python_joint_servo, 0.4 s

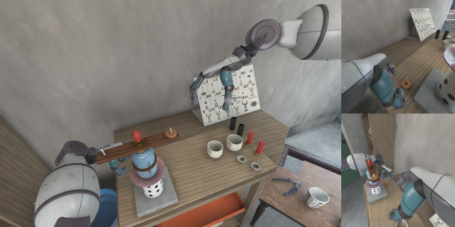R joints 108 63 -93 103 108 -49 14, 689 -213 347, -20 37 -91, 88 47 0, 88, tips 21 3 153, 34 112 154, 9 112 154. L joints 72 12 -32 35 76 -74 -39, 878 98 53, -32 -29 -90, -68 73 0, 29, tips 24 -24 133, 24 -92 135, 9 -54 93. Torso joints 534. Camera 374 142 652, 69 -41 -59, -57 -82 -10
right.servo_j([1.892, 1.105, -1.629, 1.803, 1.882, -0.847, 0.248])
right.gripper.move(0.088)
right.move_thumb(0.021, 0.003, 0.153)
right.move_index(0.034, 0.112, 0.154)
right.move_middle(0.009, 0.112, 0.154)
left.servo_j([1.258, 0.215, -0.557, 0.608, 1.323, -1.295, -0.681])
left.gripper.move(0.029)
left.move_thumb(0.024, -0.024, 0.133)
left.move_index(0.024, -0.092, 0.135)
left.move_middle(0.009, -0.054, 0.093)
torso.move(0.534)

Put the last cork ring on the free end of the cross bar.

right.servo_j([1.890, 1.105, -1.629, 1.801, 1.884, -0.847, 0.247])
right.gripper.move(0.089)
left.servo_j([1.252, 0.202, -0.556, 0.590, 1.319, -1.278, -0.697])
left.move_thumb(0.025, -0.023, 0.133)
